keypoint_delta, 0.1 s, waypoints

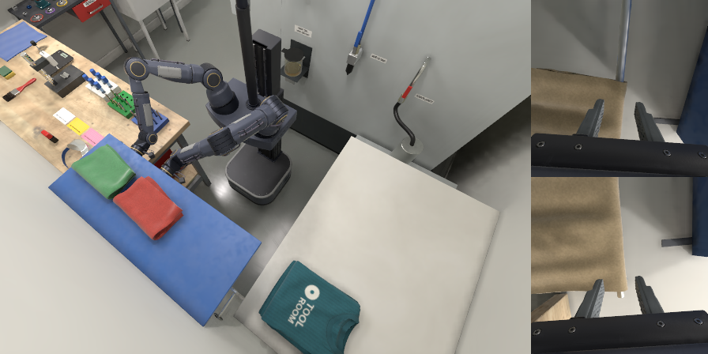R -712 993 483, -42 0 -91, 0 -100 0, 43. L -566 993 381, -57 0 -82, 0 -100 0, 42. Base. Camera 2055, -3 91 42, 100 3 0

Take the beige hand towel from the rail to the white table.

R486501484501500500502500499 L487500484499500499499500500 B500500499
